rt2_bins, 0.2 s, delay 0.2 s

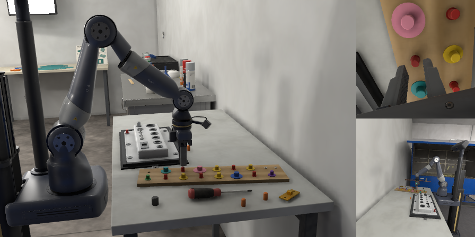R 444 -9 52, -1 0 -100, -2 -100 0, 24. Base. Camera 237 -1196 531, 16 95 -26, 99 -17 -3

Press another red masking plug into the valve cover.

0 128 128 128 128 128 128 198 128 128 128
